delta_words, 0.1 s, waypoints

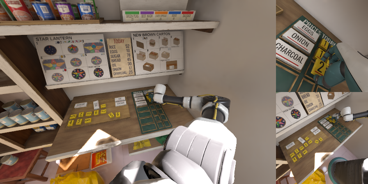R 116 601 607, 0 100 2, -22 -2 98, 25, tips 15 20 124, 15 74 125, 6 45 62, -10 43 56, -22 42 51. Base. Head -45 40. Camera 660, 0 65 76, 100 0 0

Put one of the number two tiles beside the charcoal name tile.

R down 22 tipaway 0 close 15t501512498i501488498m500499501r500500500l501499501 B500500500 E502501
